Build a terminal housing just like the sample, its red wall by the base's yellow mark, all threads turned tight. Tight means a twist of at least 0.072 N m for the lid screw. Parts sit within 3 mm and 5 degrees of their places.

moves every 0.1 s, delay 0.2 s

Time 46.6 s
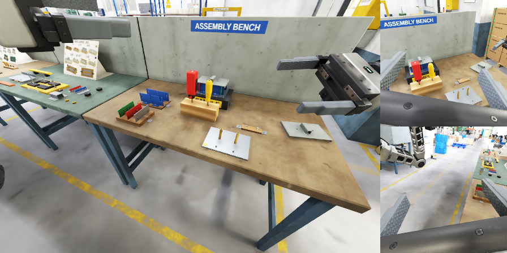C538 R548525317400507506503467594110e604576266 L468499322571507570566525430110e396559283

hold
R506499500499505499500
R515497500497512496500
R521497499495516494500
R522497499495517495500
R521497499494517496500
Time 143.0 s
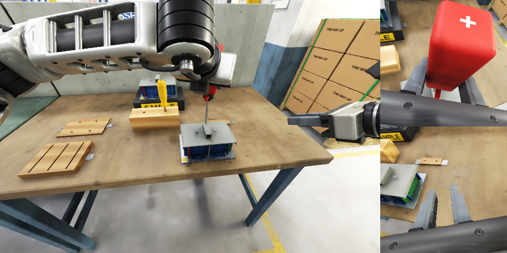C538 R569554328461554575589500546021e631531227 L518537341528558576594500466042e433515306

L504502501
hold
hold
L498503500501500500500
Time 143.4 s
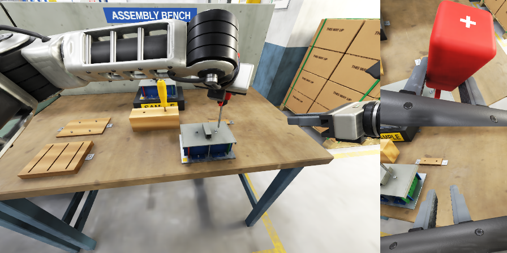C538 R569554328461554575589500546021e631531227 L524540341531558575592500462042e436516307

L496506501
L497508501
L499508500
L500507499
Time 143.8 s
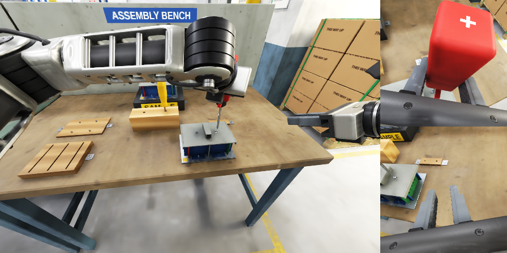C538 R569554328461554575589500546021e631531227 L523542342531558576593500462042e434518307

L500507499
L501509500
L501511501
hold
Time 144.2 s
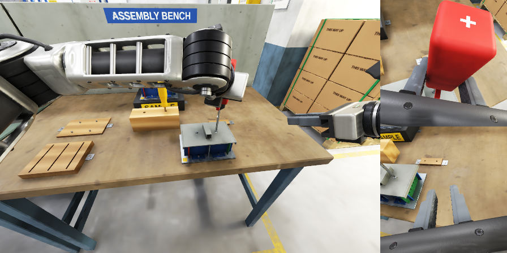C538 R569554328461554575589500546021e631531227 L523543342531557576593500462042e434519307

hold
hold
hold
L501511501
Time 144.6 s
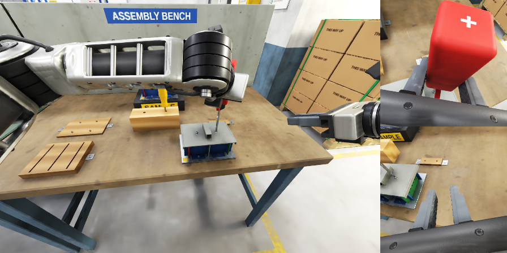C538 R569554328461554575589500546021e631531227 L523543342531556576593500462042e434519307

hold
hold
L501511502
hold
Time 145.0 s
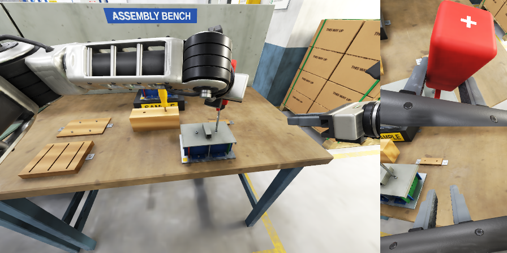C538 R569554328461554575589500546021e631531227 L523543342531556577593500462042e434519307

hold
L500511501
hold
hold
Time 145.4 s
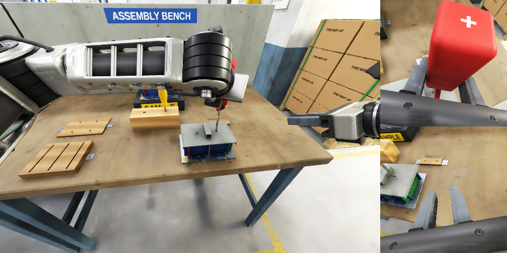C538 R569554328461554575589500546021e631531227 L523543342531557576593500462042e434519307

hold
hold
hold
hold
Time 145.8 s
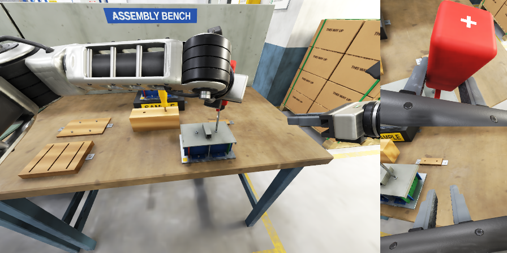C538 R569554328461554575589500546021e631531227 L523544342531556577593500462042e434519307

L501511501
hold
hold
hold
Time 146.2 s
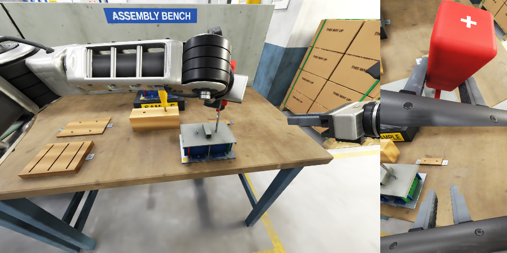C538 R569554328461554575589500546021e631531227 L523544342531556577593500462042e434519307

hold
hold
hold
hold
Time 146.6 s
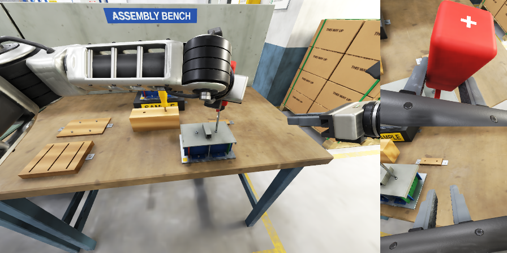C538 R569554328461554575589500546021e631531227 L523544342531556577593500462042e434519307

hold
L501509501
hold
hold
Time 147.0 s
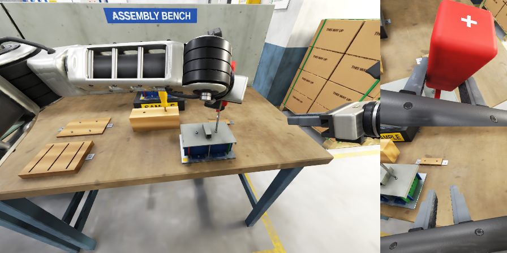C538 R569554328461554575589500546021e631531227 L523544342531556577593500463042e435519307

hold
hold
hold
hold
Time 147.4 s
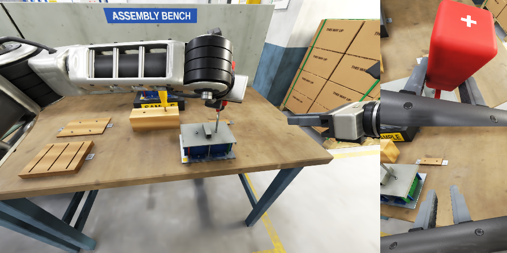C538 R569554328461554575589500546021e631531227 L523544342530557577593499464042e435519307

hold
hold
L501505500
L501500500
